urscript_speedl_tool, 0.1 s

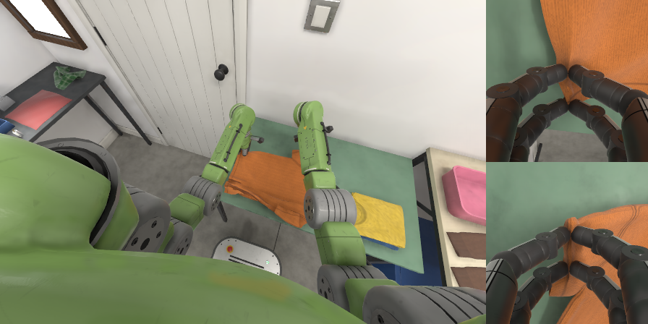R 290 675 442, 31 95 8, 13 4 -99, 0, tips 18 -4 148, 18 11 147, -18 9 147, -18 -6 147. L 2 730 473, 2 100 7, -30 8 -95, 0, tips 18 8 147, 18 -7 148, -18 -6 148, -18 9 147. Base. Camera 1571, 0 87 49, 100 0 0

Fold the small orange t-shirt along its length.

speedl(in_tool([0.026, 0.018, -0.098, 0.13, 0.24, 0.09]), a=5) # right
rq_move(255) # right
set_thumb([0.000, 0.000, 0.000]) # right
set_index([0.000, 0.000, 0.000]) # right
set_middle([0.000, 0.000, 0.000]) # right
set_ring([0.000, 0.000, 0.000]) # right
speedl(in_tool([0.001, -0.003, -0.058, 0.13, -0.01, 0.01]), a=5) # left
rq_move(255) # left
set_thumb([0.000, 0.000, 0.000]) # left
set_index([0.000, 0.000, 0.000]) # left
set_middle([0.000, 0.000, 0.000]) # left
set_ring([0.000, 0.000, 0.000]) # left
set_base([0.000, 0.000, 0.00])
